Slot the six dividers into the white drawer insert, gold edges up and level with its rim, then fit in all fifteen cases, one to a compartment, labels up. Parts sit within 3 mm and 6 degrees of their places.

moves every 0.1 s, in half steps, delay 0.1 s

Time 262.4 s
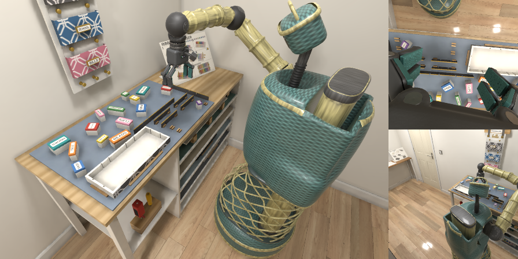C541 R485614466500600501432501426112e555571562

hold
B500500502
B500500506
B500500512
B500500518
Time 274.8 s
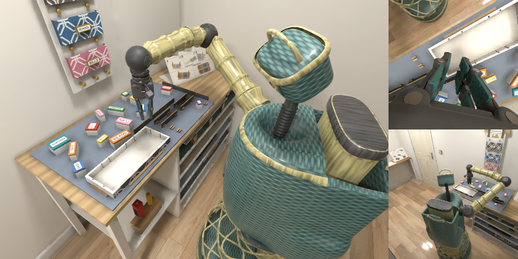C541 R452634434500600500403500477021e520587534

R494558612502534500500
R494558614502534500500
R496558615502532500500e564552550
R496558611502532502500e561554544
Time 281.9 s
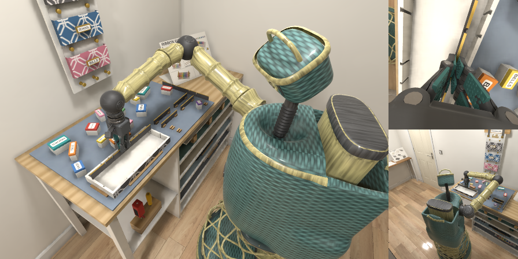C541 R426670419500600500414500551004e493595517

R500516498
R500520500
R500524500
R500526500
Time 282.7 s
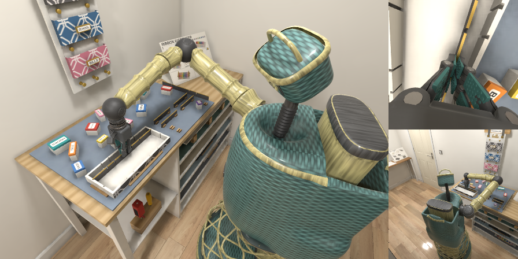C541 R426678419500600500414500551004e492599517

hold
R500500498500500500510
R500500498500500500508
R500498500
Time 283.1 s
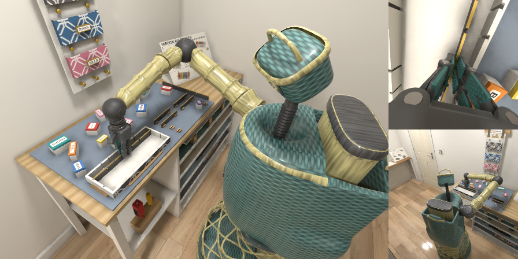C541 R426678419500600500414500551016e492599517

R502492500
R502474500
R502458502
R505454513500506500500
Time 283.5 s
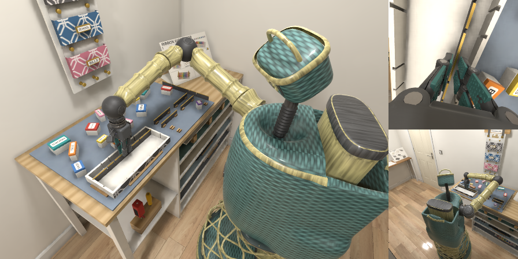C541 R426676419500600500414500551014e492598517

R513460530500514500506e527488523
R525478558500522500500e547496545
R537492584500530500500e567502561
R543498605500532500500
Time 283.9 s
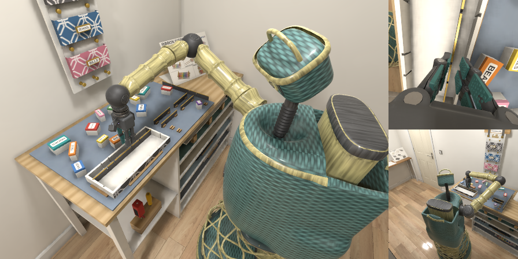C541 R430667429499600500421499562020e499595523

R547500615500532498500
R550500616500534498500
R552500618502534498500
R550498618502532500500e604526565
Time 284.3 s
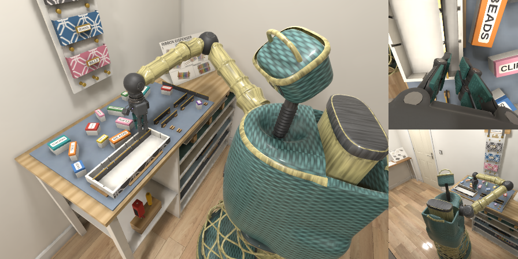C541 R441667454500600499440500580020e520597540

R550500618502532500500e605534561
R550500618502534498500e606536555
R550500618502534498500
R550500618502532500500
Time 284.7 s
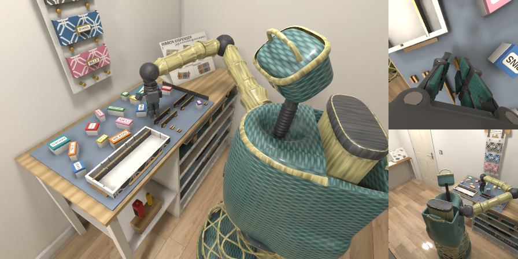C541 R452667480500600500462500592020e544604553

R550498618502532500500
R548498618502534498500
R548500618502534498500
R551500620502534500500
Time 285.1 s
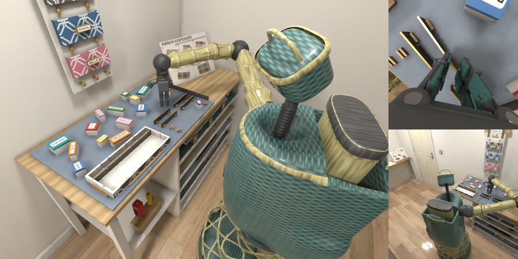C541 R462667503500600499483501599020e568613561

R550500618502532500500
R550498618502532500500
R550498618502532498500
R550498616502534498500
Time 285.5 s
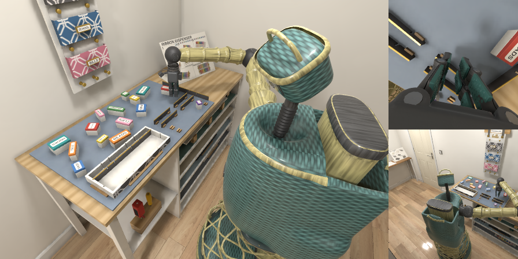C541 R475667532500600499511501599020e589625564

R547500613502534500500
R540498600504532499500
R535498585503532497500
R526502564502530498500
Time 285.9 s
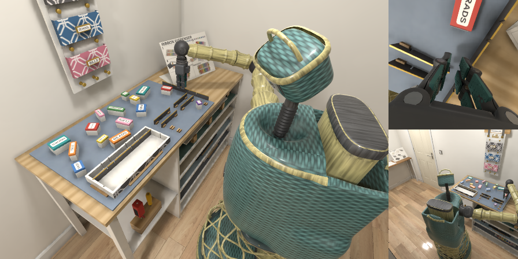C541 R485668556500600499536501593020e602636563

R518504543502524500500
R509500525502516500500
R502498510502508500500
hold
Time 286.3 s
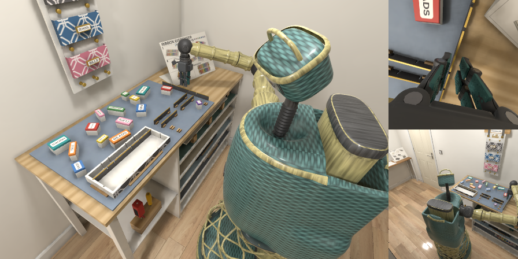C541 R489669564500600499550501587020e606639563

hold
hold
hold
hold
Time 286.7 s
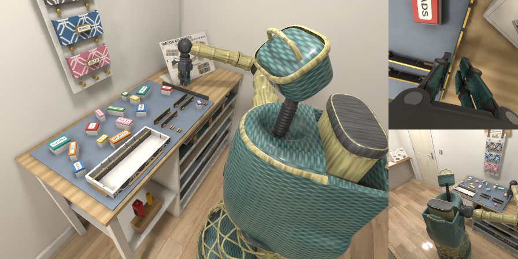C541 R489668564500600500551500586020e606639563

R499500496
hold
hold
hold
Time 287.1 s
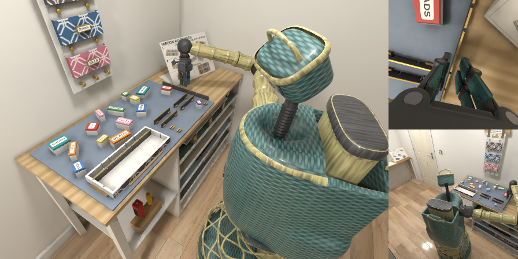C541 R489668564500600500551500586020e606639563

R500518502
R498534502
R498540500
R500538500
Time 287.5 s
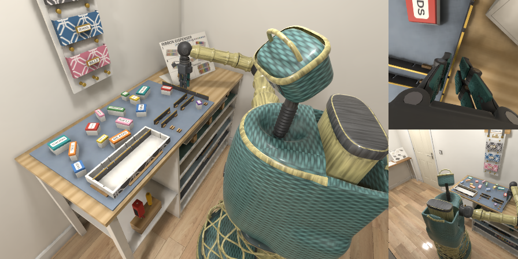C541 R489674565500600500551500586020e607640563

R500526500
R500512500500500500480
R500504498
R499502496
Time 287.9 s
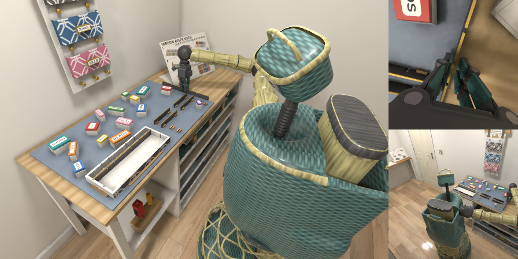C541 R489679565500600500551500586006e607641563

hold
hold
hold
R500478500
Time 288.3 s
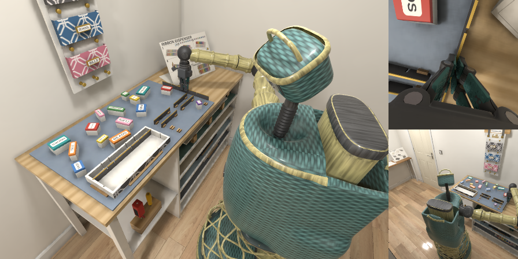C541 R489679565500600500551500586004e607641563

R500454498
R499434494500498500500
R497428484502494500500
R489446457502484500500
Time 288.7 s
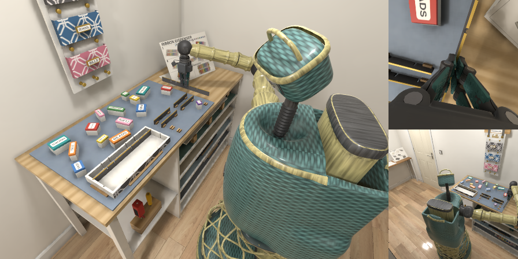C541 R489671565500600500550500586004e606640563

R479472431500476500500
R469488402500470500500
R462496381500468500500e456472503
R458500372500468500500e449468503
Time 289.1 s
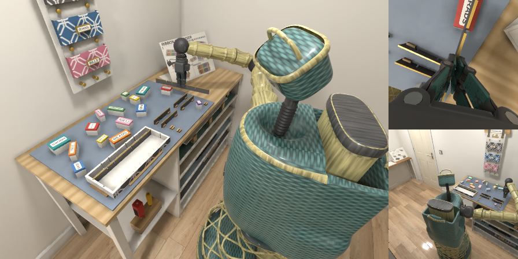C541 R483663548500600501532499595004e600633563

R460502372498466498500
R460498372498466500500
R461500376498466500500
R461502379496468501500
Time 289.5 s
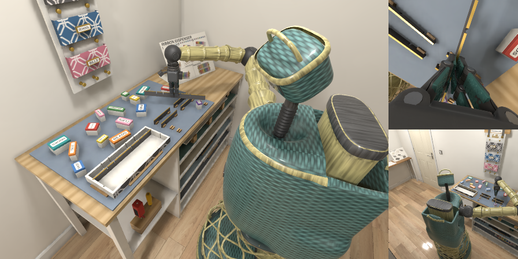C541 R474663519501600502507498600004e587623563

R461502377496468501500
R460498372498466500500e406450480
R460498372498466500500e398452473
R458500374498468500500e397452467
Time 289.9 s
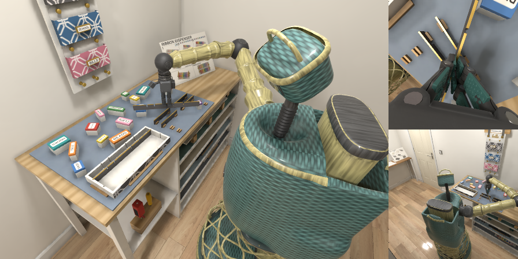C541 R465663492501600501482499598004e567611560

R458500374498466500500e393452460
R460500372498466500500e392456454
R460498372498468500500e390458446
R458500374498468500500e391462440
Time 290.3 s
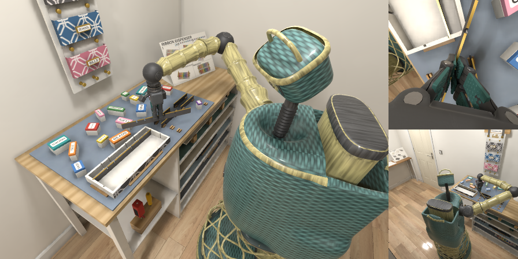C541 R458663468501600501460499592004e543600551

R458500374498466500500e391470434
R460500374498466500500e394474429
R458498374498466502500e398478424
R460500382498468502500e406486424
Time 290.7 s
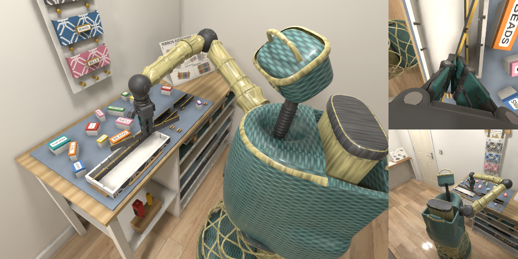C541 R448663437501600501436500577004e519592536

R465500395498468500500
R473506416496468501500
R477512433496470501500
R484522456498478500500
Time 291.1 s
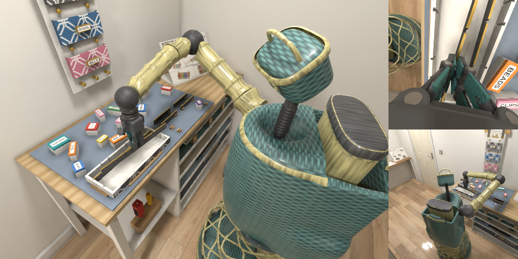C541 R441664418501600501421500561004e500590521

R491526475500486500500
R495518489
R499510496
hold
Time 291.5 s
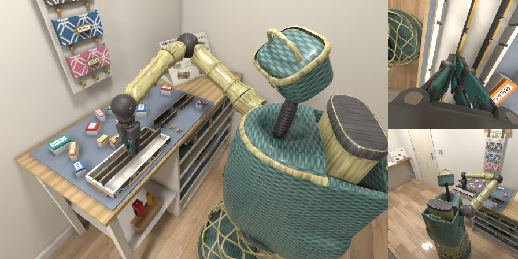C541 R439669411501600501414500551004e494592516

hold
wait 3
R502500502
hold
hold
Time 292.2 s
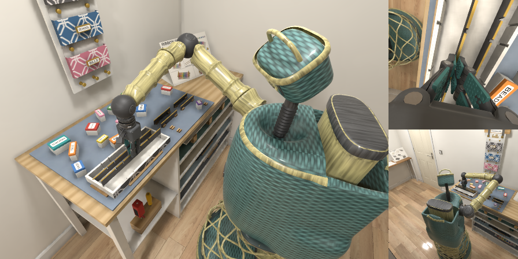C541 R439669411501600501414500551004e494592516

hold
R500502498
R498506498
R498510500
R500512500
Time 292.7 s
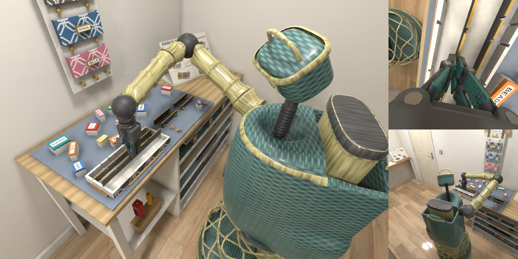C541 R439670411501600501414500551004e494593516

R500516500
R500520500
R500524500
R500526500
